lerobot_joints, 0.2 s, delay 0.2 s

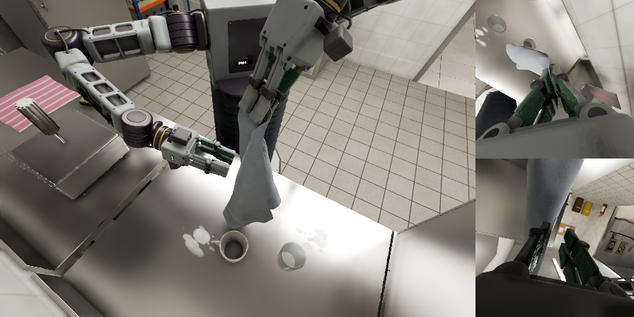R joints 127 87 -132 122 164 -24 100, 559 -220 267, 52 83 -19, -85 53 -2, 29. L joints 127 6 -98 63 131 -72 80, 598 -167 470, 19 -50 -85, 31 -79 53, 2. Torso joints 328. Camera 847 -264 705, -55 15 -82, 24 97 2
{"right_j1.pos": 127.2, "right_j2.pos": 87.1, "right_j3.pos": -132.2, "right_j4.pos": 121.9, "right_j5.pos": 163.9, "right_j6.pos": -24.0, "right_j7.pos": 100.5, "right_grip.pos": 26, "left_j1.pos": 127.5, "left_j2.pos": 6.2, "left_j3.pos": -97.7, "left_j4.pos": 62.7, "left_j5.pos": 130.6, "left_j6.pos": -72.0, "left_j7.pos": 79.8, "left_grip.pos": 2, "t1.pos": 328.4}

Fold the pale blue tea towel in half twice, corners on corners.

{"right_j1.pos": 106.9, "right_j2.pos": 86.8, "right_j3.pos": -111.9, "right_j4.pos": 122.0, "right_j5.pos": 164.1, "right_j6.pos": -22.7, "right_j7.pos": 99.8, "right_grip.pos": 26, "left_j1.pos": 127.4, "left_j2.pos": 6.1, "left_j3.pos": -97.3, "left_j4.pos": 62.2, "left_j5.pos": 130.4, "left_j6.pos": -72.4, "left_j7.pos": 79.7, "left_grip.pos": 0, "t1.pos": 325.6}
